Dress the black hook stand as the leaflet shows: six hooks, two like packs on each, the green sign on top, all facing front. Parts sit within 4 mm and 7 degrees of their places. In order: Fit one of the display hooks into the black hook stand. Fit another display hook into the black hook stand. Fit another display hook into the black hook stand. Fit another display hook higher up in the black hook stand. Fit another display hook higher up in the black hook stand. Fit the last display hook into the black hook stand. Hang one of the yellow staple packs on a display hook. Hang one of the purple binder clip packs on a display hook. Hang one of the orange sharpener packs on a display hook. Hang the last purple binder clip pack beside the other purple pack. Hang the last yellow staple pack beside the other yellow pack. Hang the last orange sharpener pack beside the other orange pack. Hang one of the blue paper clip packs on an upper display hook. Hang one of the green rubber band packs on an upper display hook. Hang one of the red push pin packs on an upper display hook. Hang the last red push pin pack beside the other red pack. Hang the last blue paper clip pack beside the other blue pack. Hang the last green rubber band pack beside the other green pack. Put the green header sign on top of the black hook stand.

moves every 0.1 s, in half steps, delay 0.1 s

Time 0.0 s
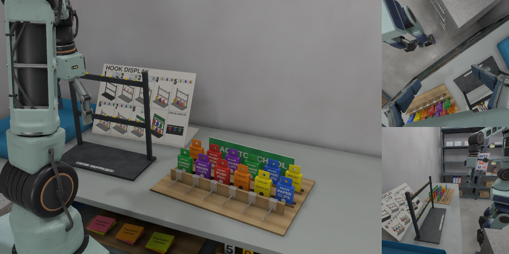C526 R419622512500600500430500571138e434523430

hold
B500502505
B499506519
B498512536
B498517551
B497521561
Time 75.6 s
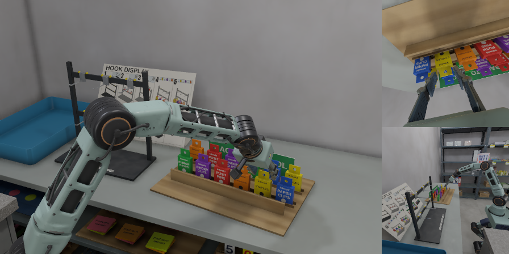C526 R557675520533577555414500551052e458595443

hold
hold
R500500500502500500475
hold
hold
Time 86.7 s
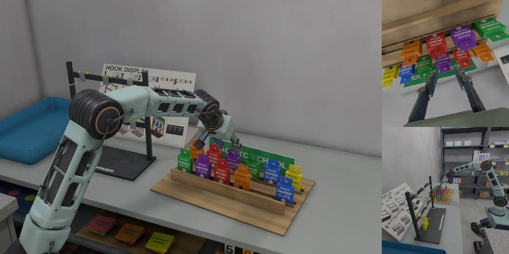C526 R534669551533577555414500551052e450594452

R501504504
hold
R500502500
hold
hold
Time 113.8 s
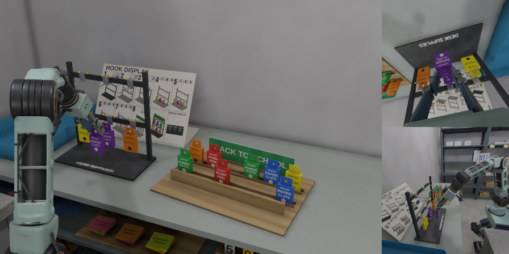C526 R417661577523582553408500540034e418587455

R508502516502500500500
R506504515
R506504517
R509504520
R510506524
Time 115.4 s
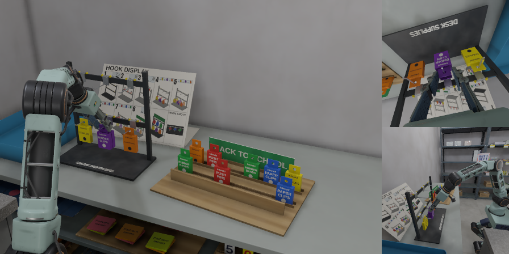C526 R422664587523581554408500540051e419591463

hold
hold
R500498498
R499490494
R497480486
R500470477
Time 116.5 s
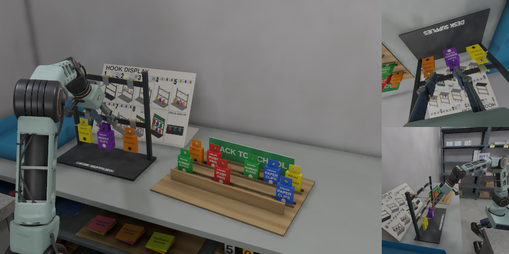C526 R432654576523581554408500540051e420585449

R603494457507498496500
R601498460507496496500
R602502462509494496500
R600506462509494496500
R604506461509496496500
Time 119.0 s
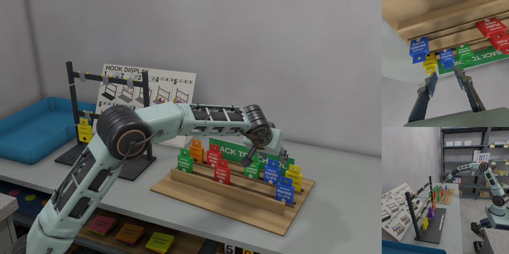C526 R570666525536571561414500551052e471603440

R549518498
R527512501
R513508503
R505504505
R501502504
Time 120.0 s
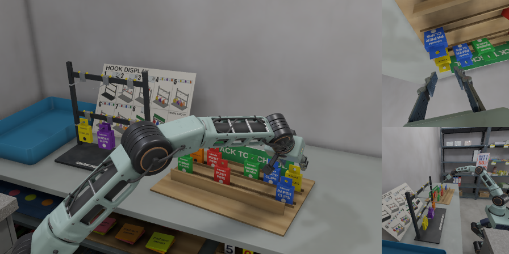C526 R580671524536571561414500551051e477610442

R509524512
R510522514
R507516513
R504512509
R503504503
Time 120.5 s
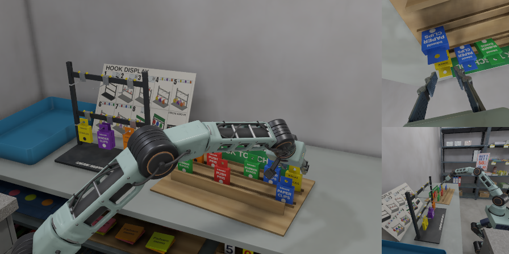C526 R582676528536571561414500551052e480614444

hold
hold
R500500500500500500475
hold
hold
hold
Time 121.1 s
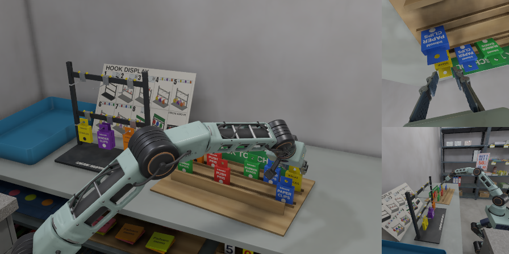C526 R582676528536571561414500551035e480614444

hold
hold
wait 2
R500488500
R500474500
R498456499
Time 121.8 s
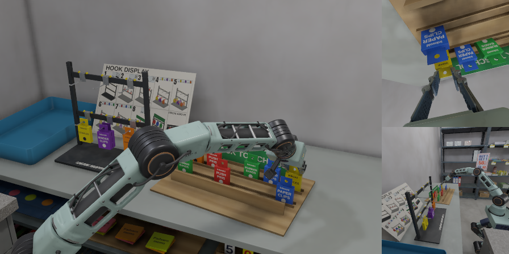C526 R583675528536571561414500551034e479613445

R493442498498500500500
R481424497495500503500
R466414494489500505500
R440422493485500506500
R418440494483500506500
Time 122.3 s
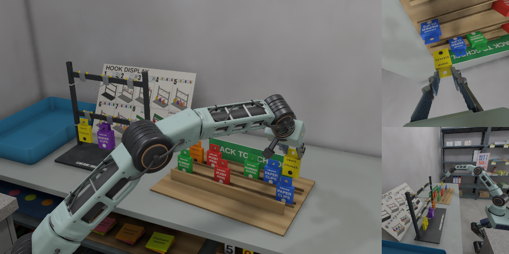C526 R577656527535575557414501551034e473607447

R402460503483498506500
R393476509485498508500
R389490518487498507500
R390496522489498505500
R391502526489496505500
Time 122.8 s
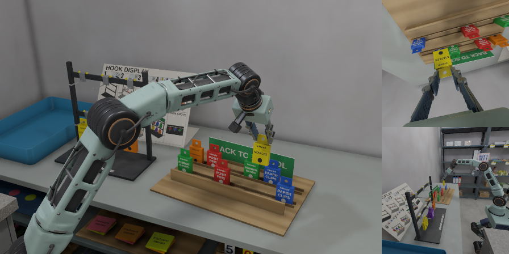C526 R550647529531583547414503550034e453594446

R392504528491496506500
R394506529491498506500
R394506531491498506500
R394508531491496506500
R393510532493496506500
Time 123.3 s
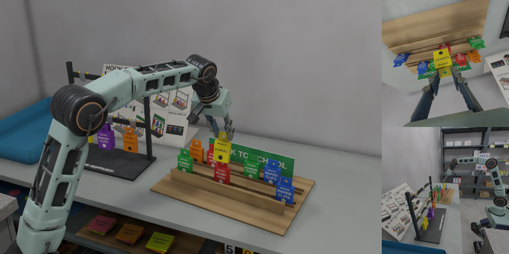C526 R521648537526587541412504548034e439588445

R393510532495498505500
R393510534495498505500
R397512533497496503500
R395512533497496503500
R393510534499496502500
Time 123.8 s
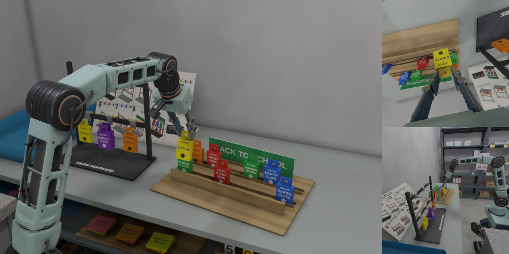C526 R492651546522590538411503546034e429585443

R395512533500498502500
R394514531504498501500
R394512531506496500500
R396512531506496499500
R395512533508498498500
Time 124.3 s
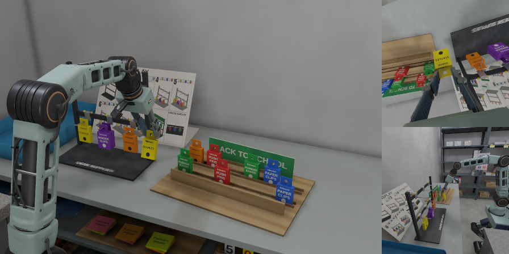C526 R463655555521589541410501543034e421583441

R397512533510498498500
R396512531510498498500
R394514531510498498500
R395514533511496495500
R397514535513496495500
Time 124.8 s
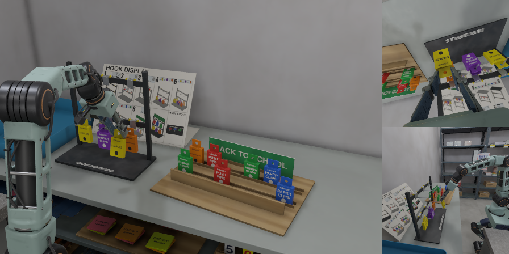C526 R434658563523584549409501542034e416583442

R397514535513498495500
R397516535514498497500
R398514537514498497500
R402514537513500495500
R410514537513500495500
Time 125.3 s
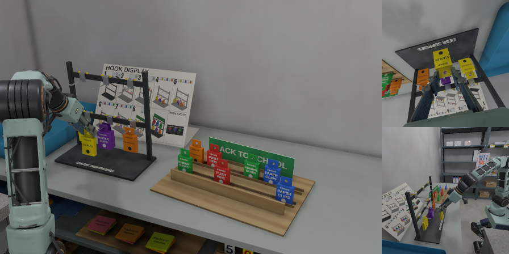C526 R406662573526576559408500540034e411586451

R429510537512500497500
R455504532508498498500
R479502524504498499500
R494500516
R500500508
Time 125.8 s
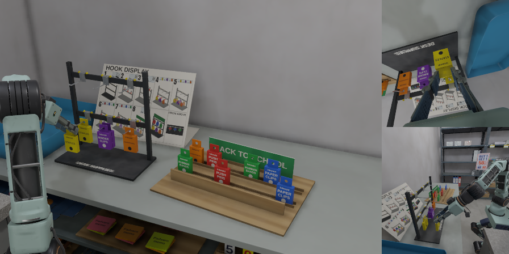C526 R392664581529571564409500540034e407589459

R501500504
R500498502502500500500
hold
hold
hold
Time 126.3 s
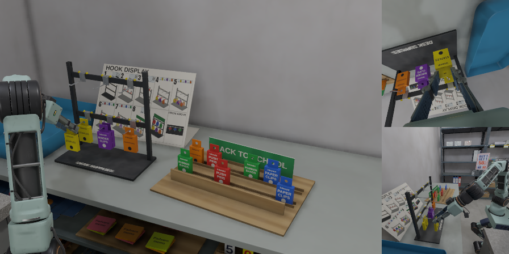C526 R392664582529570565408500540034e407589459

R504496507
R506490517
R510490524
R511492526
R510496524502500500500
R509500520
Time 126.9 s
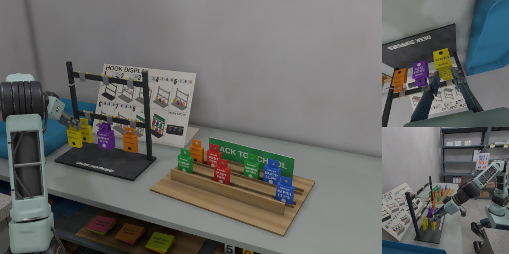C526 R395662588529571565408500540034e407591463

R509504518
R509508518
R510506524
R511502528
R510504524
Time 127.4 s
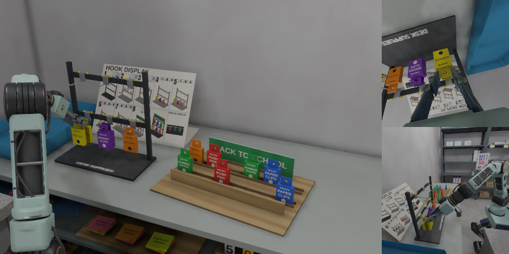C526 R397663593529570565408500540034e407593468

R506506515
R503502505
hold
hold
hold
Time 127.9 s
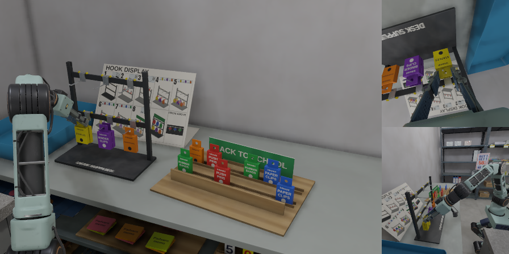C526 R398664596529570565408500540034e407594469

R500502500500500500517
hold
R500500500
hold
R500498498
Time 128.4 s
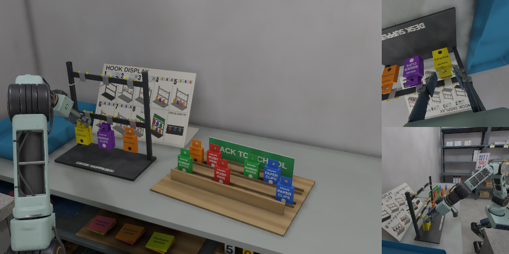C526 R398664596529570566408500540051e407594469

R496492493
R494484483
R499472471
R513462464
R544460456
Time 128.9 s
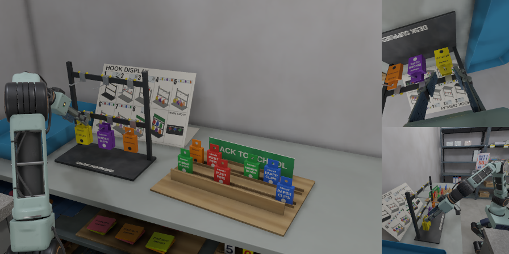C526 R399658590529570566408500540051e408591463

R571466455
R590474456498502500500
R599484458495504503500
R603494459493504504500
R603498459493504504500
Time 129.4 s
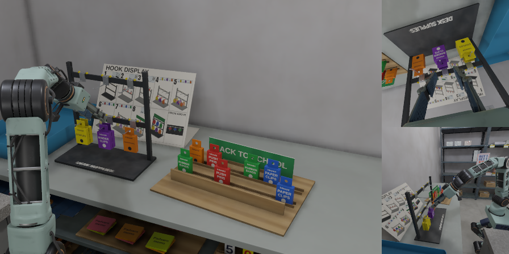C526 R423652579528572563409499542051e415585448

R606500461492506502500
R604502463490506502500
R605508465491506504500
R605510467493506504500
R607512473492506502500
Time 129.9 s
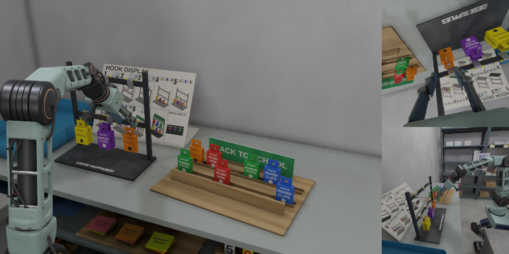C526 R452653569529577557411499546051e419583443

R608514477490504502500
R609518482491504504500e540508519
R609522489495506503500e545512523
R609524499496506501500
R605526508496504501500
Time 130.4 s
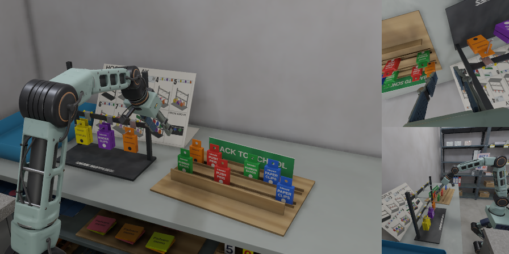C526 R481658565529582550413500550051e430586448

R603532515498504500500
R592536520
R566534522
R540532521
R520522513
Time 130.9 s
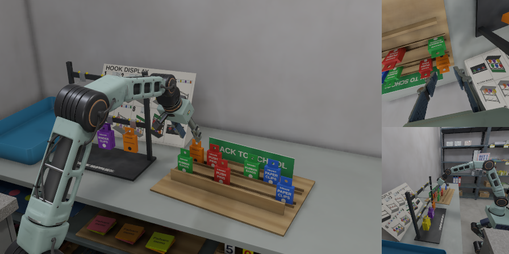C526 R502668570529583548414500551051e442593458

R510514508
R503506503
R500504502
hold
hold
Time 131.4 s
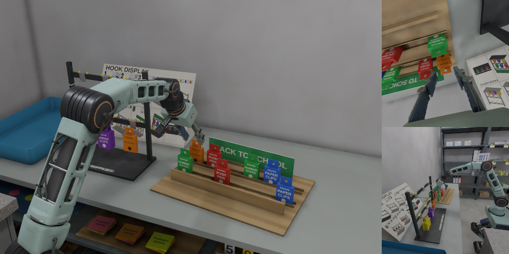C526 R503670571529582549414500552052e443594460

R503504505502500500500
R507508511
R508516515
R508518516
R508520515
R507518513
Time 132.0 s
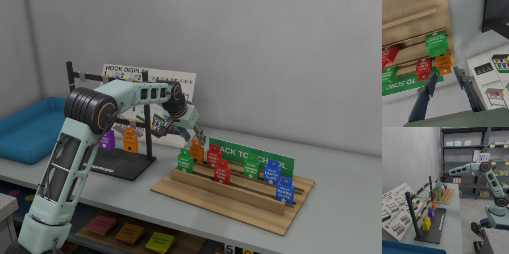C526 R505673574529582549414500552051e445597463

R504512509
R501506506
R500502502
hold
R500500498501500498475
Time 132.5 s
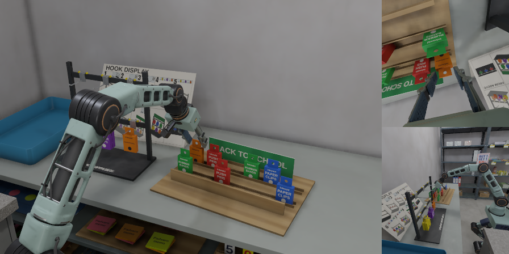C526 R506676576529582549414500552051e446598464

hold
R500500500500500500500
hold
hold
hold
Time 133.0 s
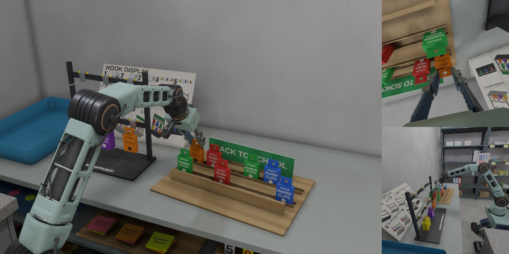C526 R506676576530582550414500552035e446598464

hold
hold
R500490500
R498478500
R492464500502500500500
R479462499504498499500
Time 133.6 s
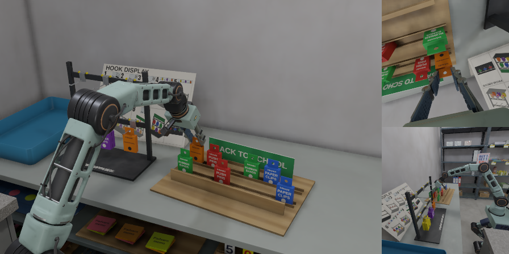C526 R506671575530581550414500552034e445597463

R454470497506498499500
R428482494507498496500
R407490485505496497500
R397496475502494500500
R396500467497494503500
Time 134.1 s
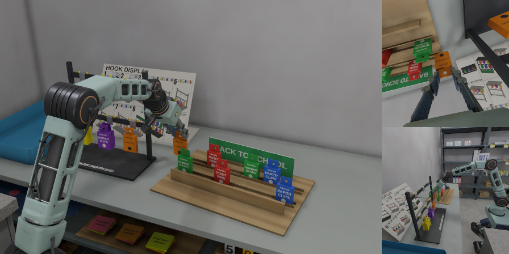C526 R486666572530578555413499549034e433589454

R397502460491492504500
R400502456487492505500
R400502455487494505500
R396498458487494505500
R397496462489494505500
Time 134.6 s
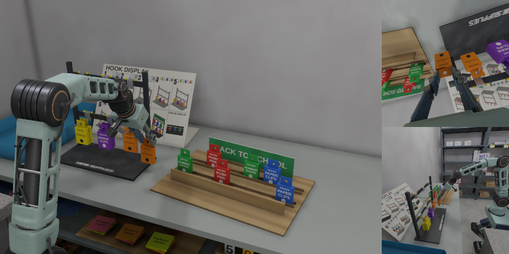C526 R458666561524583550410500543034e422584443

R403492477494496501500
R412488494502496500500
R437486512506498499500
R466486521508500498500
R485492522506500499500
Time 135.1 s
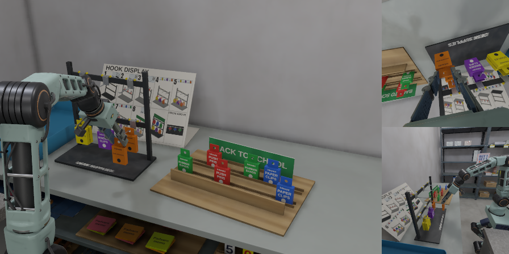C526 R439663560524582552409501541034e417582439

R498496515
R502498508
R503500503
hold
hold
hold
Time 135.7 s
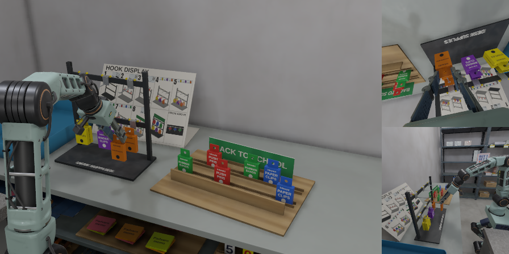C526 R438663562524582553409500541034e417583440

R504496509
R509494518502500500500
R510496524
R510496524
R510498522
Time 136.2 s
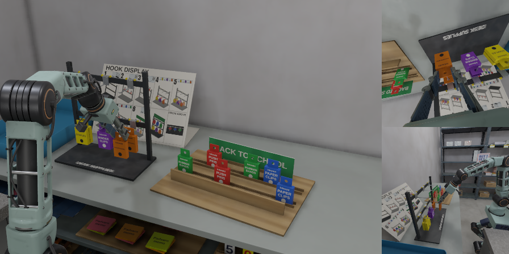C526 R440662567524581553409500541034e419584444

R509502520
R509506518
R509508518
R510504522
R511504528
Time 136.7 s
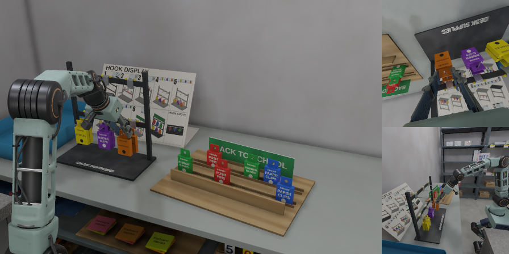C526 R443663573524581553409500541034e421585449

R510504522
R505504513502500500500
R503502505
hold
hold
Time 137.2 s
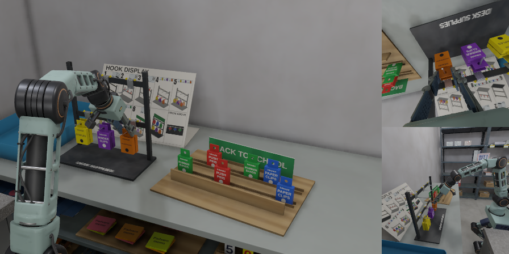C526 R444664576524581554409500541034e422586452

R500498500
hold
hold
hold
R500500500500500500517
hold
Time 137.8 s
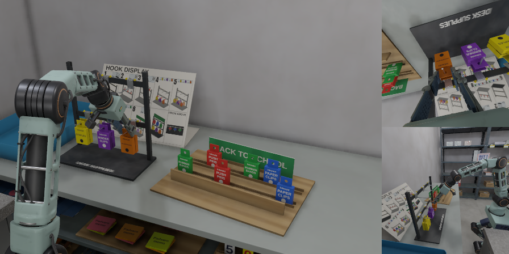C526 R444664576524581554409500541035e422586452

hold
hold
R499496496
R496488491
R497476482
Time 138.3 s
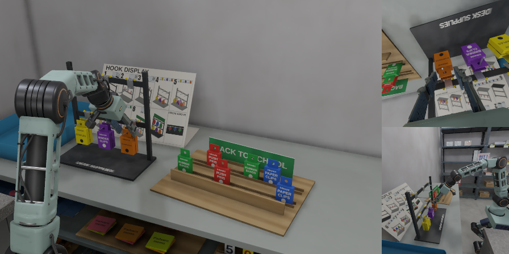C526 R444663576524581554409500541052e421586451

R503464472
R522462463498500500500
R549466457496500501500
R576476452
R588486450497500503500
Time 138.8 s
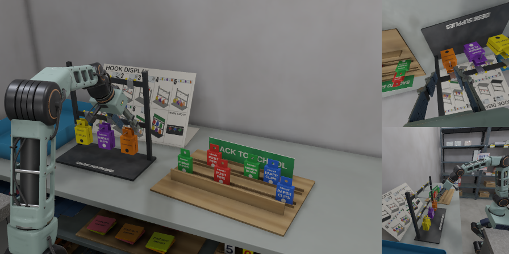C526 R451654566524581553409500541051e421583442

R593496451498502500500
R597502452
R595504453500504500500
R595508451
R595508453500504498500
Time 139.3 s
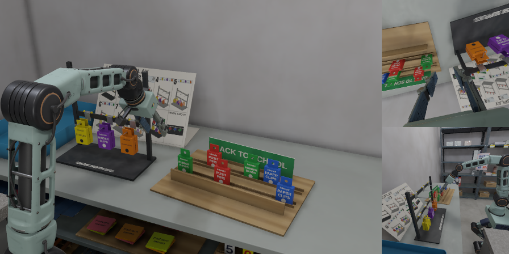C526 R477654553524582552410500543051e423583437

R597508450501504498500
R595510451501504498500
R595512451503504497500
R595512451503504497500
R595512451504506499500
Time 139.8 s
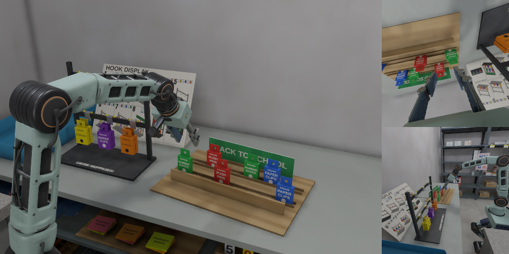C526 R503657540527581552411500546051e428583437

R597512450
R593512451503504497500e540508496
R594512449503504497500
R594510449503504497500
R593512451503504497500
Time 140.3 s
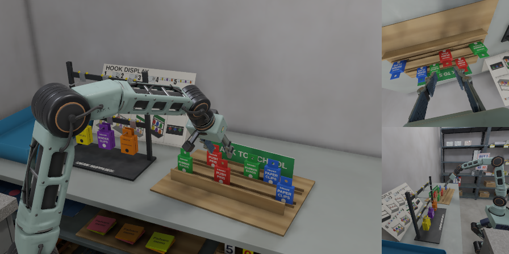C526 R529660526530579554413500549051e440586437

R595514451
R595514451501504498500
R595514453503504497500
R592516456
R589518459
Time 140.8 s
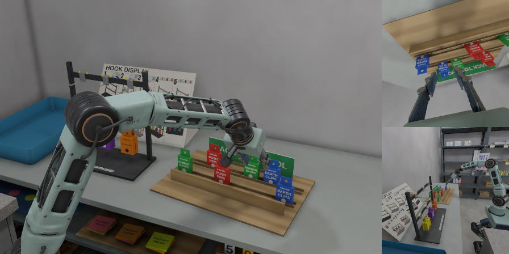C526 R554664513532577555414500551051e456592436

R573520471
R554520484501500498500
R536518495
R519512501
R507506504
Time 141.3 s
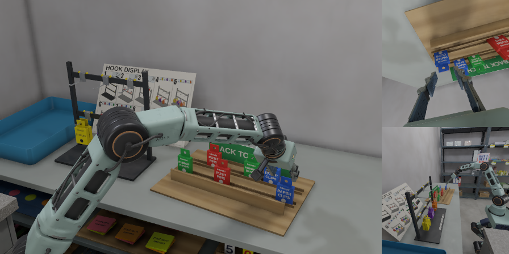C526 R570669507532577555414500551051e466599436

hold
R500502502
hold
hold
R501510504
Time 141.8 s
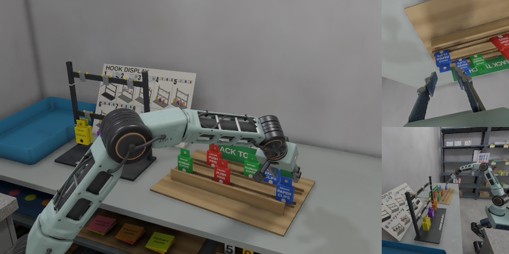C526 R571670508533577555414500551051e467600437

R504518507500502500500
R507524511
R507522513
R507518511
R504510507
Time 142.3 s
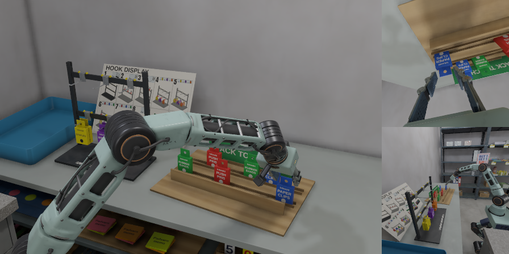C526 R572675511533577555414500552051e469602438

R502504501
hold
hold
R500500500500500500475
hold
